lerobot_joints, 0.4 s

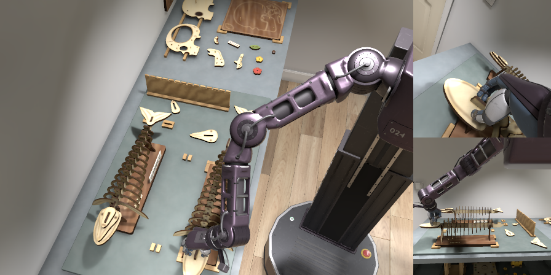R joints 62 45 -99 66 43 -70 121, 517 -383 149, 0 0 -100, 23 -97 0, 26, tips 13 20 104, 20 59 105, 5 58 105, -8 33 56, -18 33 50. Torso joints 905. Base. Camera 862 -168 1289, -51 -27 -81, -48 88 0
{"j1.pos": 61.7, "j2.pos": 44.5, "j3.pos": -99.2, "j4.pos": 66.4, "j5.pos": 42.6, "j6.pos": -70.3, "j7.pos": 121.4, "grip.pos": 32, "thumb_x.pos": 12.7, "thumb_y.pos": 20.0, "thumb_z.pos": 104.4, "index_x.pos": 19.7, "index_y.pos": 58.7, "index_z.pos": 105.1, "middle_x.pos": 5.2, "middle_y.pos": 58.1, "middle_z.pos": 105.0, "ring_x.pos": -8.3, "ring_y.pos": 33.4, "ring_z.pos": 55.6, "little_x.pos": -18.1, "little_y.pos": 32.8, "little_z.pos": 50.0, "t1.pos": 904.9, "forward.pos": 0.0, "left.pos": 0.0, "turn_left.pos": 0.0}

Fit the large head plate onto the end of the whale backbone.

{"j1.pos": 63.0, "j2.pos": 46.3, "j3.pos": -98.7, "j4.pos": 69.9, "j5.pos": 42.7, "j6.pos": -72.5, "j7.pos": 121.2, "grip.pos": 82, "thumb_x.pos": 12.7, "thumb_y.pos": -4.3, "thumb_z.pos": 103.9, "index_x.pos": 19.8, "index_y.pos": 79.7, "index_z.pos": 105.2, "middle_x.pos": 5.7, "middle_y.pos": 85.7, "middle_z.pos": 104.4, "ring_x.pos": -8.4, "ring_y.pos": 33.3, "ring_z.pos": 55.6, "little_x.pos": -17.5, "little_y.pos": 33.1, "little_z.pos": 50.0, "t1.pos": 904.8, "forward.pos": 0.0, "left.pos": 0.1, "turn_left.pos": 0.0}
